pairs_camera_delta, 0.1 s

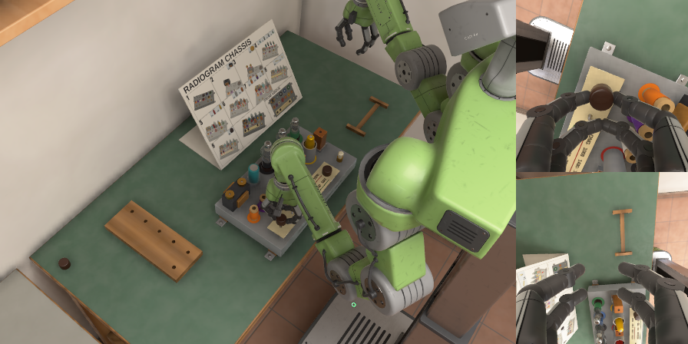R 290 -385 1568, -1 59 81, 76 53 -38, 40, tips 18 -28 146, 18 28 147, -18 28 147, -18 -28 147. L 68 113 1435, 0 59 80, -96 -24 17, 21, tips 18 17 145, 18 -20 145, -18 -4 140, -18 5 141. Base. Camera 1341, 1 -59 -81

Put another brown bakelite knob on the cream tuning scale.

R: position x=+0 y=+0 z=+0 rotation rx=+0.1 ry=+0.0 rz=+0.0 grip=+1 thumb thumb_x=+0 thumb_y=+0 thumb_z=+0 index index_x=+0 index_y=-1 index_z=+0 middle middle_x=+0 middle_y=+1 middle_z=+0 ring ring_x=+0 ring_y=-1 ring_z=+0 | L: position x=+1 y=+1 z=+1 rotation rx=+0.4 ry=+0.0 rz=+0.0 grip=-15 thumb thumb_x=+0 thumb_y=-28 thumb_z=-14 index index_x=+0 index_y=+42 index_z=-25 middle middle_x=+0 middle_y=+25 middle_z=-16 ring ring_x=+0 ring_y=-26 ring_z=-18 | base forward=+0 left=+0 turn_left=+0.0
